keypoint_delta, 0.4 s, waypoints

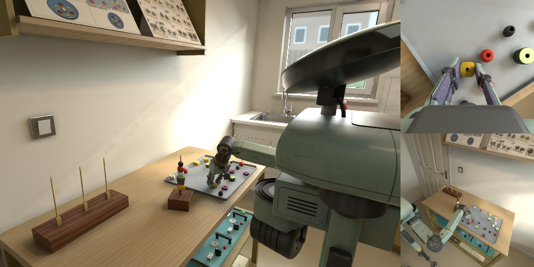R 74 544 1067, -18 91 38, 91 0 42, 30. Base. Camera 574, 0 27 96, 100 -1 0

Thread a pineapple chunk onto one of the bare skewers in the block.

R499480500506500502498500498 B500500500
